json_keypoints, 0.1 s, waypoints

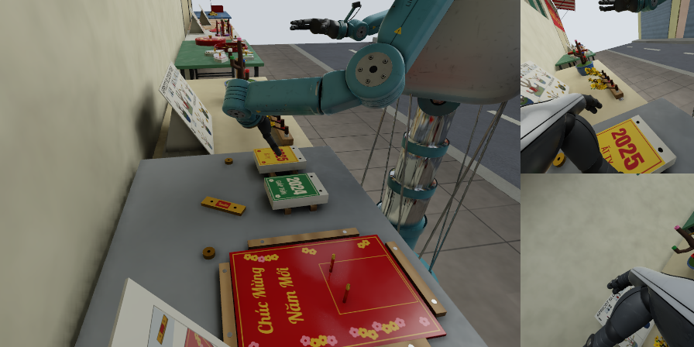R 464 -94 340, 7 100 3, 100 -7 1, 96, tips 15 -12 123, 21 106 124, 4 106 125. L 360 298 83, -33 -33 -88, -70 71 0, 96, tips 15 30 112, 21 -123 114, 4 -123 114. Base. Camera -23 948 459, 46 -71 -54, -84 -55 0
{"right": {"points": [455.9, -214.1, 336.2, 405.8, -90.6, 339.4, 521.6, -98.2, 340.7], "thumb": [15.0, -12.0, 123.1], "index": [21.2, 105.6, 124.3], "middle": [4.0, 106.3, 125.3]}, "left": {"points": [399.8, 337.1, 189.3, 318.9, 338.8, 83.4, 400.4, 256.3, 83.3], "thumb": [15.3, 30.2, 112.4], "index": [21.1, -122.5, 113.6], "middle": [4.0, -123.0, 114.4]}, "base": [0.0, 0.0, 0.000]}

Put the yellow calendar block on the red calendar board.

{"right": {"points": [456.0, -214.1, 336.2, 406.0, -90.6, 339.3, 521.7, -98.2, 340.6]}, "left": {"points": [390.7, 329.1, 168.9, 309.7, 330.7, 63.0, 391.5, 248.5, 62.7], "thumb": [15.4, 26.3, 114.3], "index": [21.1, -118.0, 115.4], "middle": [4.0, -120.7, 114.9]}, "base": [0.0, -0.2, 0.000]}
